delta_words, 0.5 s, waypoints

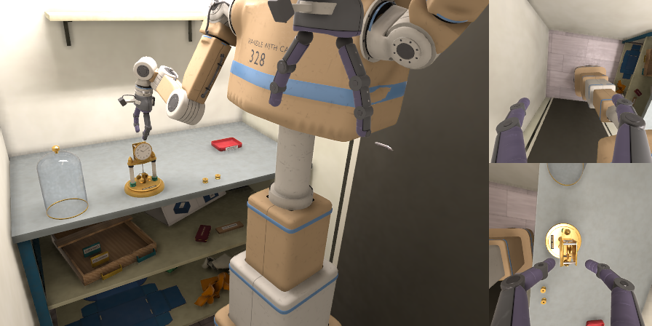R -357 476 1242, -16 99 6, -59 -15 80, 47, tips 0 -32 146, 0 31 147. L 98 138 465, 0 100 0, -64 0 77, 126, tips 0 75 146, 0 -74 147. Base. Camera 1507, 2 43 90, 100 -4 0

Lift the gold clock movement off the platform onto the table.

R left 5 down 35 near 1 tipnear 3 tipright 8 open 1t500499500i500500500 L near 1 tipaway 0 B500500500
